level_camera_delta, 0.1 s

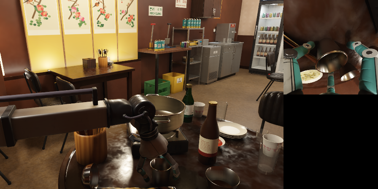R 68 468 610, 28 95 10, 90 -30 31, 92, tips 0 -54 146, 46 27 147, -46 27 147. Camera 513, 0 31 95, 100 0 0

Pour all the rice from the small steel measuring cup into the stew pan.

R500496499500500500501t500500500i500500500m500500500
